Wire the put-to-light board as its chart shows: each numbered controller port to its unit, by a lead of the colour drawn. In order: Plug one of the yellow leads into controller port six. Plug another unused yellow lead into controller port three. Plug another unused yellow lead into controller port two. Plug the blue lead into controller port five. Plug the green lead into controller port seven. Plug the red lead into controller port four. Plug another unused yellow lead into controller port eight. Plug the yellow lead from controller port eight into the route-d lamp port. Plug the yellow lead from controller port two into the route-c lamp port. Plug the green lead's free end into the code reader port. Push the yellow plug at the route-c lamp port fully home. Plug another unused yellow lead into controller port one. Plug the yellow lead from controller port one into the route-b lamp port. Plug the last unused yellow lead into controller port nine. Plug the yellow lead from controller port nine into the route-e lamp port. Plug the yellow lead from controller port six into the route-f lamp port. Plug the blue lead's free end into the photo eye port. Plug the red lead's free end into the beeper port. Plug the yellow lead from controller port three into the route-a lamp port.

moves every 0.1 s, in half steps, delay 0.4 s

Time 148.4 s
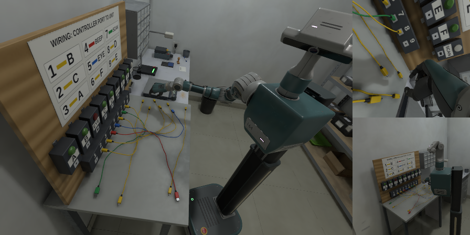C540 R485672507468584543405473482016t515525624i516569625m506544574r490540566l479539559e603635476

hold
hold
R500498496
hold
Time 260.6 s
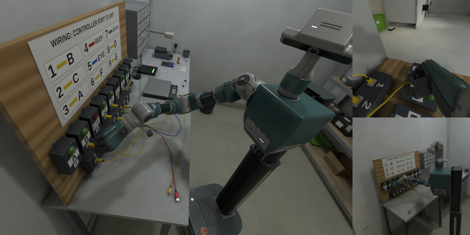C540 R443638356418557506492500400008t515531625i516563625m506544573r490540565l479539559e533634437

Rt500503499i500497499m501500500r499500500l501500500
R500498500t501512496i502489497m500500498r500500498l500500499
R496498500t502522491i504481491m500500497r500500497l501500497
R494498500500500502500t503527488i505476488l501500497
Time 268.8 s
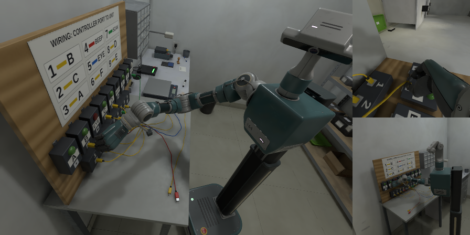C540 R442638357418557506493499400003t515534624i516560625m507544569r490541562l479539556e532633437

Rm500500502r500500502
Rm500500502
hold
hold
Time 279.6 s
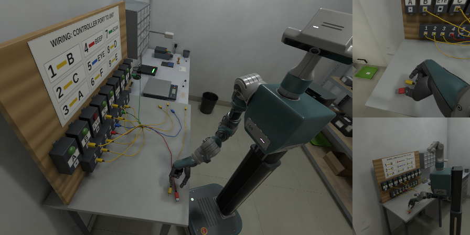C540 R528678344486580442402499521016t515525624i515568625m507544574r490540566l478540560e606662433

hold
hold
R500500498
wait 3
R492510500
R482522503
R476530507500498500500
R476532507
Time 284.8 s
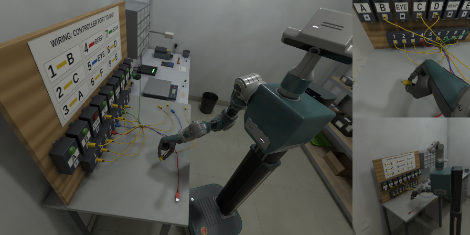C540 R506669380470581450415500552003t515533624i516557625m507545563r490542556l478541551e601658445

R463466590502526500500e473492519
R465466590502528498500e473494513
R465466588502528500500e469494512
R465466588502530500500e464494510
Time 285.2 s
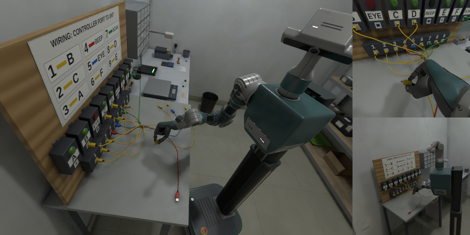C540 R499663396463581455424501565003t516533624i516557625m507545563r490543556l478541551e598657447

R463468588502530500500e462494510
R463468590502530500500e460492508
R463478590502530500500e462492508
R461486592502532500500e464492508
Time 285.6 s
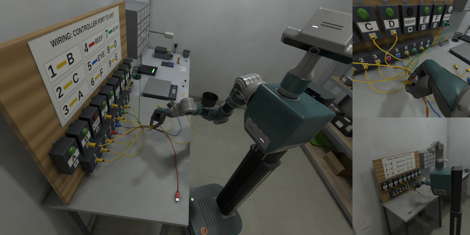C540 R490656418455582464439501580003t516533624i516557625m507545563r490543556l478541551e591656451

R461500592502532500500e468494504
R463514592502532502500e474494501
R463526590502534502500e478498499
R463534586502534502500e474498495
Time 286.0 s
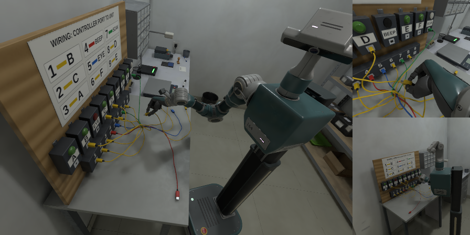C540 R481650437449582475458501591003t516533624i516557625m507545563r490543556l478541551e583654453

R464540584500532500500e472498493
R464544584500532500500e470496494
R464546582502532500500e466494492
R464550578502530500500e461492490
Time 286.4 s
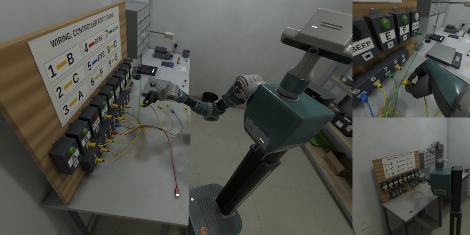C540 R473654456444582488479501598003t516533624i516557625m507545563r490543556l478541551e577653452

R461548566502524500500e455490490
R456540546502516500500e451488491
R457528524502510500500e453488490
R464518510
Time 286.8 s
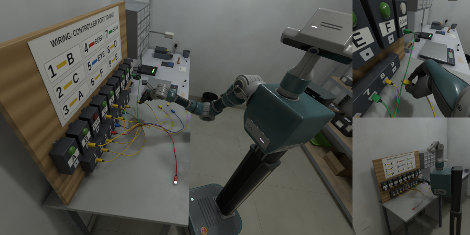C540 R465664474444583500501500600003t516533624i516557625m507545562r490543556l478541551e570652450

R476510503
R486502501500500502500
R494500498
R498500498
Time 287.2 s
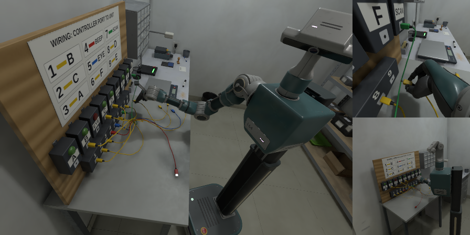C540 R456672483444583507512500599003t516533624i516557625m507545563r490543556l478541551e561650448

R500500498
hold
hold
hold
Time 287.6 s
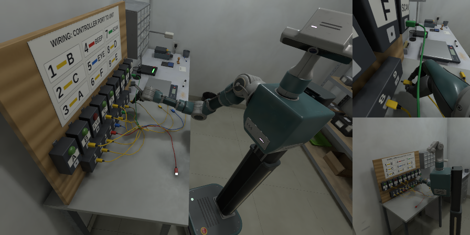C540 R453673483444582507512500599003t516533624i516557625m507545563r490543556l478541551e560650448

R502498500
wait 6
R496496500500498500500
R490496501500496500500
R486496501
R488496501500498502500
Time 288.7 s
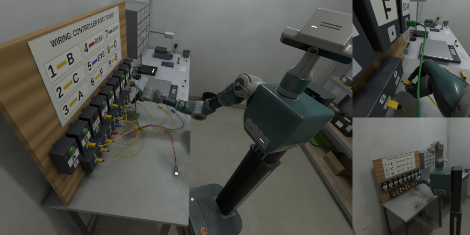C540 R452673483444582507512500599003t516533624i516557625m507545563r490543556l478541551e559649448

R492498500
R494498498
hold
R496498498
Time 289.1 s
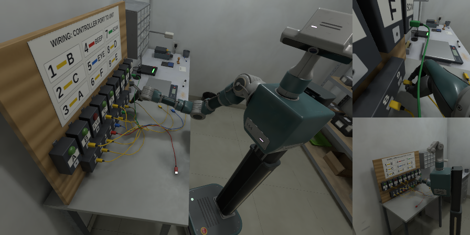C540 R450673483443582506510500600003t516533624i516557625m507545562r490543556l478541551e557648448

hold
hold
R498498498
hold
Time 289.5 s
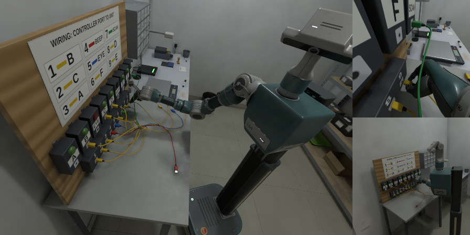C540 R449673483443582506510500600003t515533624i516557625m507545562r490543556l478541551e557648447

hold
R496498496t503520493i504480491
R494500494t503522492i504477490
R494500494t503523492
R494500494
Rt504523491i505476489
R494500494
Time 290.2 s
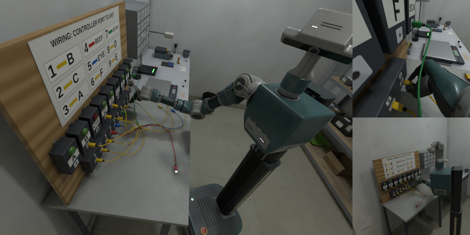C540 R449673483443582506510500600002t514533624i516557625m507545562r490543556l478541551e556648447

hold
R494500496
hold
hold
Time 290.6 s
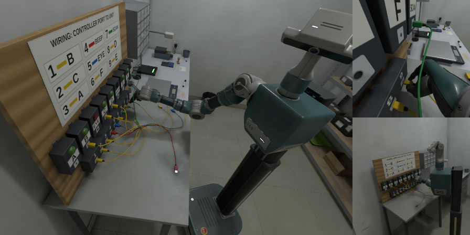C540 R448673483443582506510500599001t514535624i516557625m507545562r490543556l478541551e556648447

hold
R494500494t505528488i506470485
R492500494t505529487i506468484
R490500493
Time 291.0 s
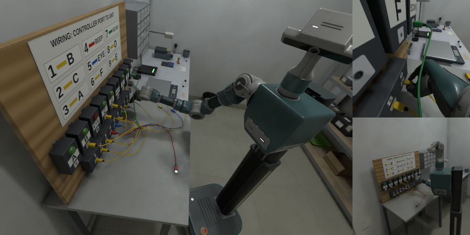C540 R448673483443582506510500599001t513535624i516557625m507545562r490543556l478541551e555648447

R488502493t506530486i507468483
hold
hold
R490500493
hold
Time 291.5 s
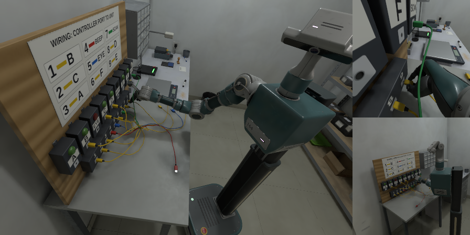C540 R448673483443582506510500599001t513536623i516558626m507545562r490543556l478541551e555648447

hold
hold
R487502491
R485502491
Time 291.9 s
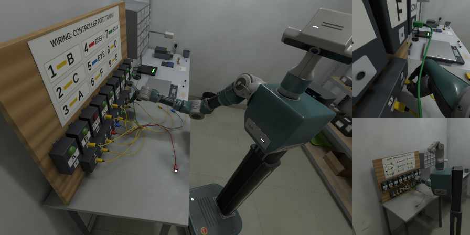C540 R448673483444582506510500599000t512536623i516558626m507545562r490543556l478541551e555648447

R485502489
R483502489
hold
hold
hold
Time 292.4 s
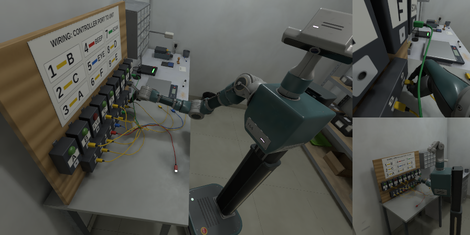C540 R447673483444582506511500599000t512536623i516558626m507545562r490543556l478541551e554647446

hold
hold
R496500494t505526489i506470485m500500501r500500501
R500498498500500500500t503512496i503485494m500500504r500499502l500499501
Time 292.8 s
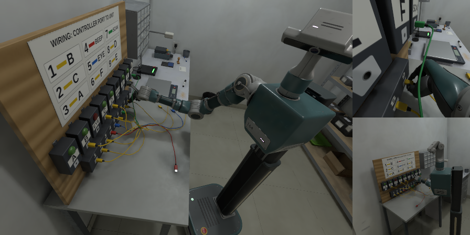C540 R447673483443582506511500599000t513536623i516558626m507545562r490543556l478541551e554647446

R500498498t502496500i500503498m499499509r500499505l501498506
Rt501490501i499510499m499499507r500498505l501498507
Rt502488501i499511499r500499504
R504496498t501489501i499510500m500500502l500500504
R518484499t501493501i500503501m500500502r500500502l500500502
R530470498i500499501m500500502r500500502
